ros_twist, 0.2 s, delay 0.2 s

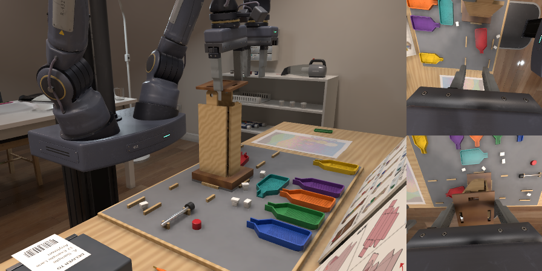R 470 -46 266, 1 12 -99, -3 -99 -12, 83. L 457 119 271, 0 0 -100, -100 3 0, 34. Base. Camera 853 -721 354, -54 80 -28, 83 56 -1

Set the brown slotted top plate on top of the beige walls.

right_twist: {linear: {x: -0.003, y: 0.000, z: -0.007}, angular: {x: 0.00, y: 0.00, z: 0.00}}
right_gripper: {position: 0.073}
left_twist: {linear: {x: 0.000, y: 0.000, z: 0.000}, angular: {x: 0.00, y: 0.00, z: 0.00}}
left_gripper: {position: 0.034}
cmd_vel: {linear: {x: 0.000, y: 0.000}, angular: {z: 0.00}}
